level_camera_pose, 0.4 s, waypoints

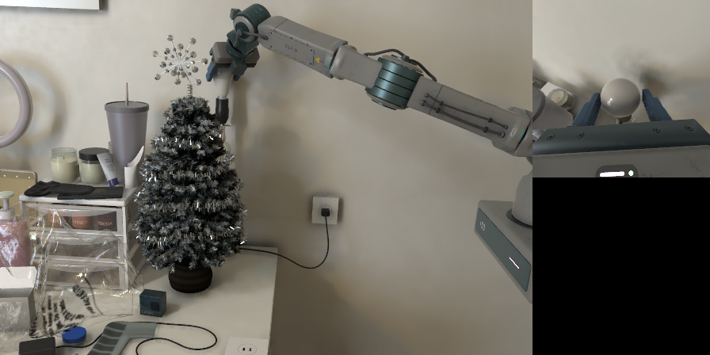R -107 170 1453, -35 62 70, 90 0 44, 65. Camera 668, 1 29 96, 100 -4 0
R473542613465562570590500544065

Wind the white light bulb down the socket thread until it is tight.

R473541613441560554568500573065
